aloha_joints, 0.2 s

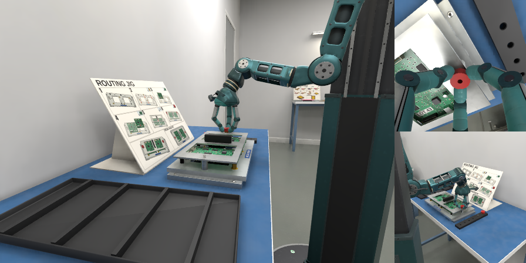R joints 66 4 99 26 -73 139, 273 -325 73, 0 1 -100, -90 44 1, 19, tips 0 -18 151, 15 9 151, -16 9 151. Torso joints 833. Base. Camera 839 263 232, -57 -80 -21, -81 58 -2
[1.158, 0.073, 1.724, 0.451, -1.267, 2.422, 0.13, 0.000, -0.018, 0.151, 0.015, 0.009, 0.151, -0.016, 0.009, 0.151, 0.833, 0.000, 0.000, 0.000]

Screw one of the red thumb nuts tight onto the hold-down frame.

[1.117, 0.045, 1.760, 0.307, -1.177, 2.663, 0.16, 0.000, 0.013, 0.131, -0.021, -0.012, 0.121, 0.020, -0.012, 0.121, 0.833, 0.000, 0.000, 0.000]
